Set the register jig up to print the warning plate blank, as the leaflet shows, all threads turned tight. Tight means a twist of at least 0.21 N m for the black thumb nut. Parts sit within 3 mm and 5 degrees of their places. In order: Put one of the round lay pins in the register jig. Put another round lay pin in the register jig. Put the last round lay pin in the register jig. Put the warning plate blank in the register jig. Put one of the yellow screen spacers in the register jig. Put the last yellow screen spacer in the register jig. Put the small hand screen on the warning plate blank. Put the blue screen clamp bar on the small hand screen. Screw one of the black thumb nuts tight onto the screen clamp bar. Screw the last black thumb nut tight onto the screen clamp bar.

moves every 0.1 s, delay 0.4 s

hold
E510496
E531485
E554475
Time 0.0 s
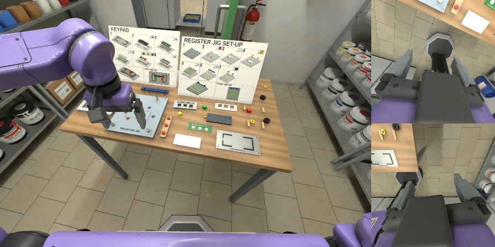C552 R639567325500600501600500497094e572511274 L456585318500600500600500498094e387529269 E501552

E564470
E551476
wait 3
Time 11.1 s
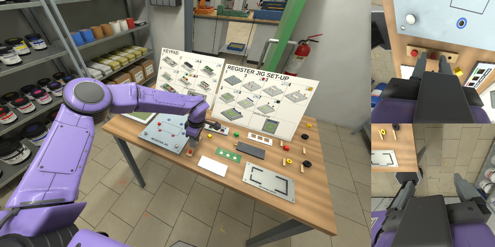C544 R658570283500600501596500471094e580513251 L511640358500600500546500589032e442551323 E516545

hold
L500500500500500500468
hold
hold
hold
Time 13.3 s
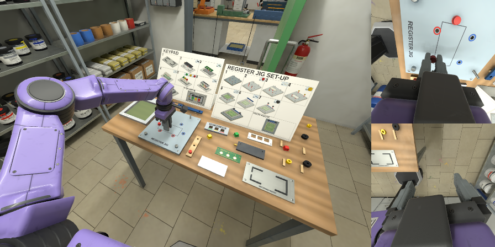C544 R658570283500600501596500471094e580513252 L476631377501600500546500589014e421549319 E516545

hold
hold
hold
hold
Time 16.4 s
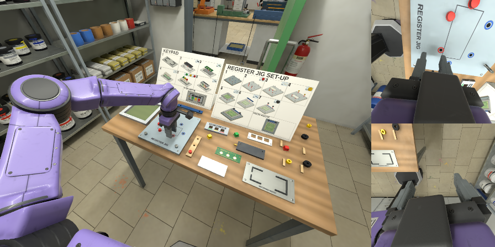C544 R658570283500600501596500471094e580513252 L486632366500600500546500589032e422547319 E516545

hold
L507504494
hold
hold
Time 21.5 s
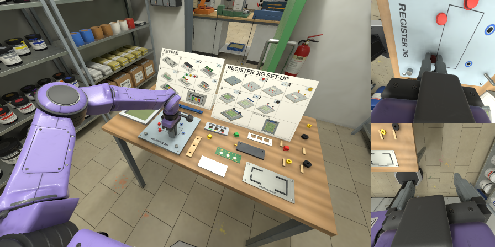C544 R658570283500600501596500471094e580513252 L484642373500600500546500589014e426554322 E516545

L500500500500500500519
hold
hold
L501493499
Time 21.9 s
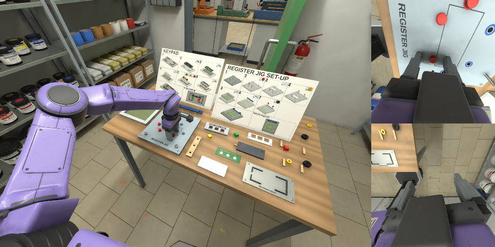C544 R658570283500600501596500471094e580513252 L485642373500600500546500589068e426554322 E516545

L504481496
L513474488
L526475476
L539482465e515483497
L547490458e521485498
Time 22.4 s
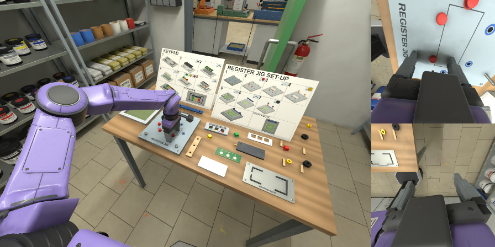C544 R658570283500600501596500471094e580513252 L485641373500600500546500589074e427554322 E516545

L551495454
L552497453
L552498452
L552498452
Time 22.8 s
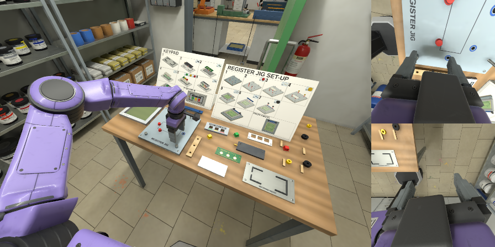C544 R658570283500600501596500471094e580513252 L493634366500600500546500589074e428549321 E516545

L552499452
L552498453
L547502457
L539507464
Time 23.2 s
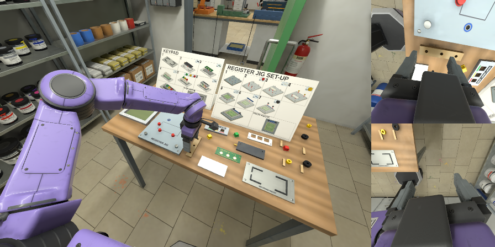C544 R658570283500600501596500471094e580513252 L508633351500600500546500589074e436546320 E516545

L527510475
L515508486
hold
hold
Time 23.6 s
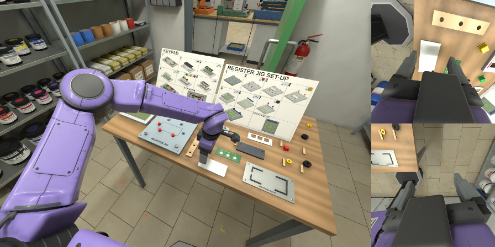C544 R658570283500600501596500471094e580513252 L524633337500600500546500589074e447545320 E516545

hold
hold
L501508500
L501516500
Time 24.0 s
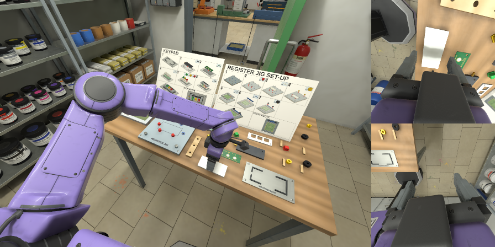C544 R658570283500600501596500471094e580513252 L529635332500600500546500589074e453546320 E516545

L501523500
L501524500
L501522500
L500519500
L500513500
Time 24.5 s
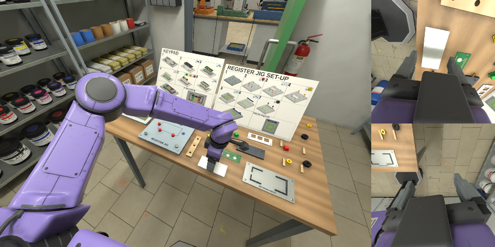C544 R658570283500600501596500471094e580513252 L529637332500600500546500589074e454547320 E516545

hold
hold
hold
hold
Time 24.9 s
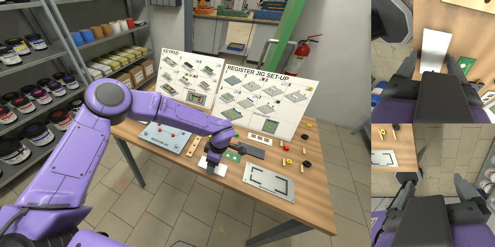C544 R658570283500600501596500471094e580513252 L530644332500600500546500589074e455551321 E516545

L500500500500500500460
L500500500500500500460
L500500500500500500460
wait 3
L500500500500500500460
L500500500500500500490
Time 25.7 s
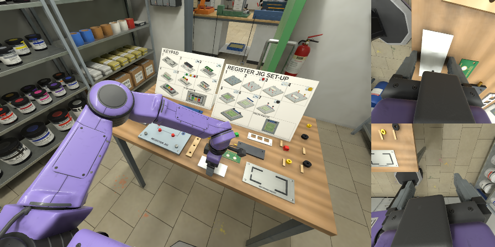C544 R658570283500600501596500471094e580513252 L530646332500600500546500589074e456552322 E516545

L500492500500500500490
L499477500500500500490e496484495
L494465506
L483461517
L470468531
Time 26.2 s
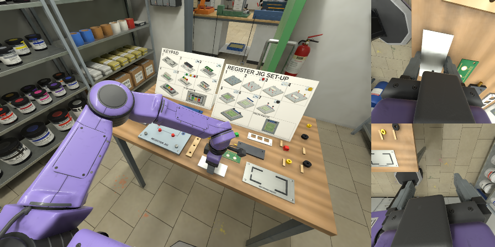C544 R658570283500600501596500471094e580513252 L530646332500600500546500589055e456552322 E516545

L458479544
L451490552
L447497555
L446499556
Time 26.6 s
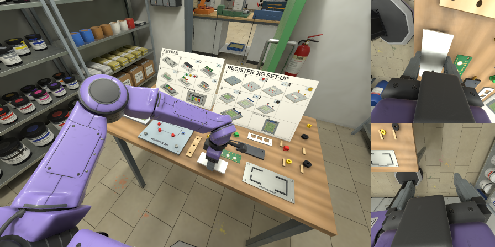C544 R658570283500600501596500471094e580513252 L528638333500600500547500589055e453547320 E516545

L446500556
L445500557
L445500557
L445500557
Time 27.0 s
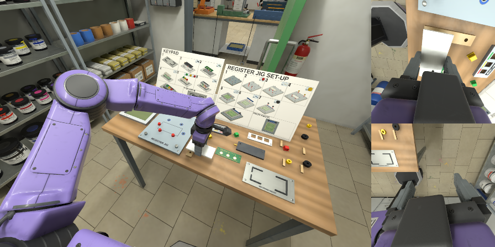C544 R658570283500600501596500471094e580513251 L515633348500600500546500589055e442546321 E516545

L446500557
L452505551
L462514539
L475517525
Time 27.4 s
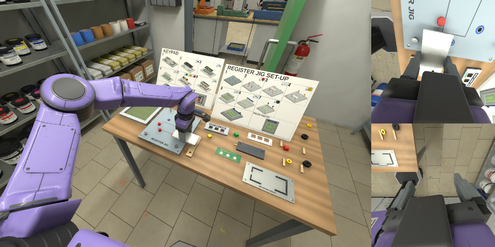C544 R658570283500600501596500471094e580513252 L498633366500600500546500589055e433549322 E516545

L487513513
hold
hold
hold
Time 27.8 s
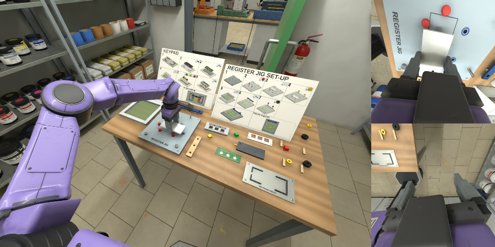C544 R658570283500600501596500471094e580513252 L483634382500600499546500589055e430553323 E516545

hold
hold
L501504500
L502507500
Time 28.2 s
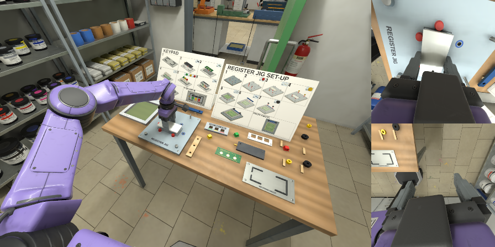C544 R658570283500600501596500471094e580513252 L480637386500600500546500589055e430556323 E516545

L502510500
L501510500
L499509500
L498507500
hold
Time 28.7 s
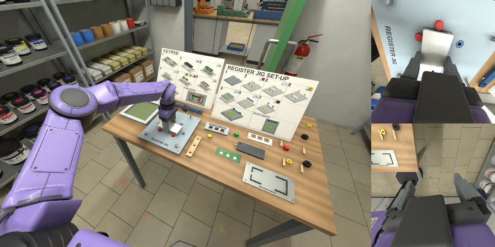C544 R658570283500600501596500471094e580513252 L480639386500600500546500589055e430556324 E516545

L499502499
hold
hold
hold
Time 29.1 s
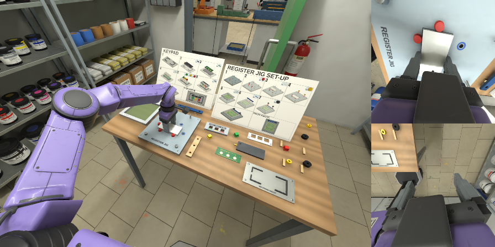C544 R658570283500600501596500471094e580513252 L480641386500600500546500589055e431558324 E516545

R500500500500500500460 L500501500500500500513
R500500500500500500460
R500500500500500500460
R500500500500500500482
hold
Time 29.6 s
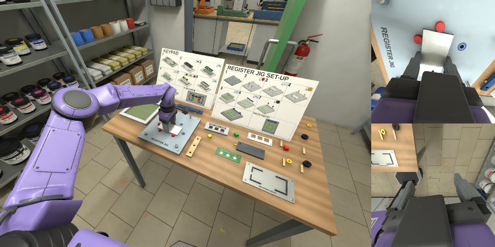C544 R658570283500600501596500471094e580513252 L480642386500600500546500589055e430558324 E516545

hold
R499501501500499500500 L499497500
R494508507500493500500 L496486499500499500500
R488517514500487500500 L490473497500497500500
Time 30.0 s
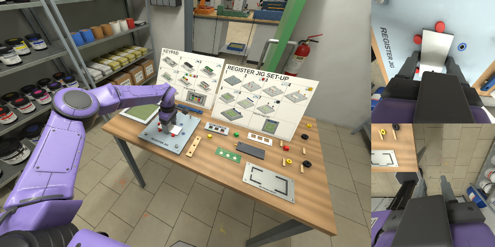C544 R658570283500600501596500471036e580513252 L480642386500600500546500589068e430558324 E516545

R482525520500480500500 L476464492500495500500
R479529523500477500500 L461462486500492500500e463471481
R477531525500475500500 L448464482500490500500e453472475
R476531526500475500500 L441466478500488500500
R477532526500475500500 L438468477499487500500
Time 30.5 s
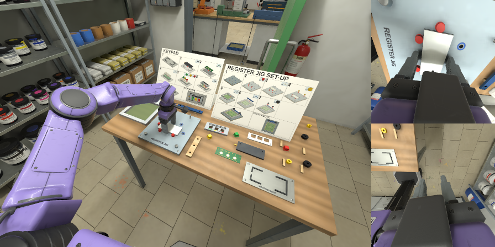C544 R657572285500600501597500476036e579514252 L479639385500600500546500589068e429557323 E516545

R477532527500475500500 L438469477499487500500
R478532526500475500500e493506512 L444473479499488500500
R478532527500475500500e493507513 L453477482499490500500
R478532527500475500500e494508513 L468485488
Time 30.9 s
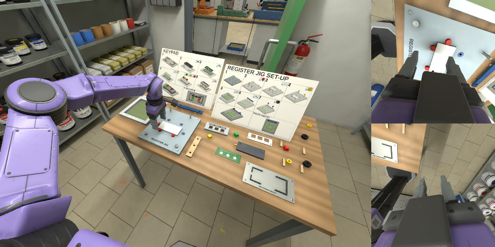C544 R650581293500600500600500501036e576514255 L465627381500600501537499593068e416548317 E516545

R478532527501475500500e496508512 L483492493499496501500
R478533527500474500500e497508512
R478533526500474500500e498509512 L498500499
R478533526500475500500e499510513
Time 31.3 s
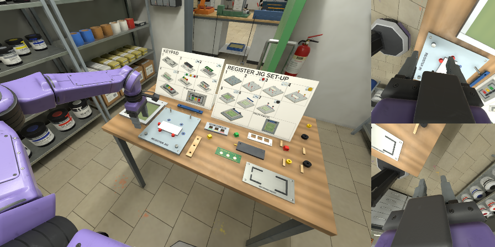C544 R643591301500600500596500528036e574516259 L448618375501600501525499597068e401545307 E516545

R477532526501475501500e499511513
R477532526501475500500
R477532527501475500500
R478532527500475500500
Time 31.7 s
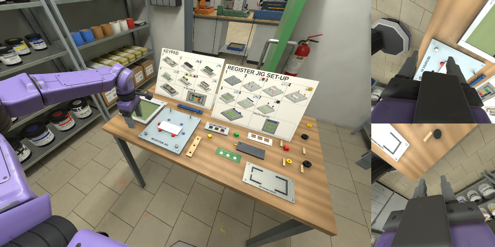C544 R637601310500600500585500553036e573519262 L443616373500600500521500598068e398544304 E516545

R478532527500475500500
R478532526500475500500
R477532527501475500500
R477532526501475500500
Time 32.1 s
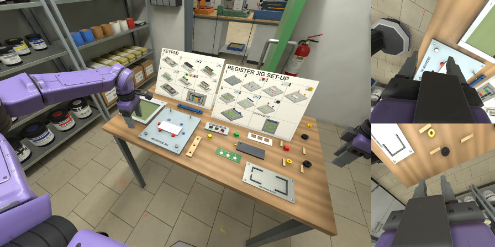C544 R630611318500600500567500574036e573522267 L443616373500600500521500598068e398544304 E516545

R478533526500475500500
R481534523500478500500
R485533519500482500500
R490525512501489500500
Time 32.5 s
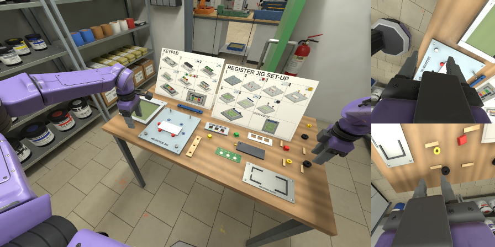C544 R623621326500600500545500589036e573527271 L443616373500600500521500598068e398544304 E516545

R495514506501494500500e499508506
Re498503503
hold
hold
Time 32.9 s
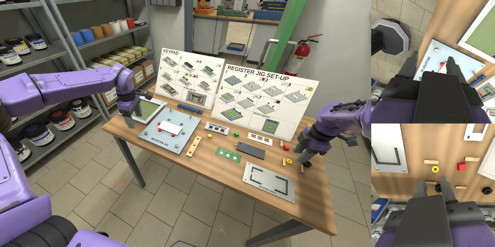C544 R617632334500600499522501598036e574533276 L443616373500600500521500598068e398544304 E516545

hold
R500507501500494500500
R500514502500488500500
R499521503500485500500
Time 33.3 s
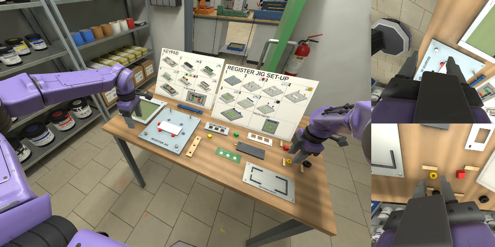C544 R616635336500600500516500599036e574536278 L443616373500600500521500598068e398544304 E516545

R499523503500486500500
R500523502
R500521501500495500500
R500514500
